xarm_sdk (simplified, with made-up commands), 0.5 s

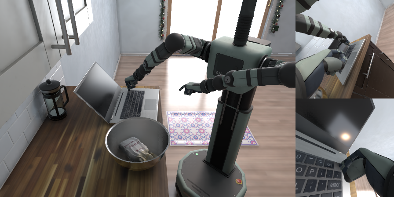R 368 -492 27, 2 -10 -99, 18 -98 10, 0, tips 18 37 67, 15 38 104, 5 37 62, -8 34 55. L 313 -93 133, 6 -33 -94, -17 93 -33, 0, tips 27 -66 79, 24 -92 102, 4 -34 54, -8 -31 49. Camera 1113 426 734, -59 -59 -55, -71 70 0
right.set_servo_cartesian([367.6, -492.3, 26.8, 174.3, 0.1, 10.5])
right.set_gripper_position(0)
right.move_thumb(18.1, 36.8, 67.5)
right.move_index(14.8, 38.1, 103.9)
right.move_middle(4.9, 36.6, 62.3)
right.move_ring(-8.1, 34.0, 55.4)
left.set_servo_cartesian([312.9, -92.9, 133.4, -160.5, -0.1, -169.4])
left.set_gripper_position(0)
left.move_thumb(27.2, -65.6, 79.4)
left.move_index(24.0, -92.3, 102.2)
left.move_middle(4.4, -34.2, 53.7)
left.move_ring(-7.9, -31.1, 49.5)

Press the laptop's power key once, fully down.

right.set_servo_cartesian([367.6, -491.1, 45.8, 174.8, 0.3, 10.5])
right.move_thumb(18.2, 37.1, 67.6)
right.move_index(14.3, 40.7, 105.0)
right.move_middle(5.2, 36.4, 63.0)
right.move_ring(-8.1, 34.0, 55.3)
left.set_servo_cartesian([314.1, -94.0, 132.8, -160.6, -0.1, -169.3])
left.move_thumb(27.1, -65.8, 79.2)
left.move_index(24.0, -92.2, 102.3)
left.move_middle(4.4, -34.2, 53.6)
left.move_ring(-7.9, -31.2, 49.5)
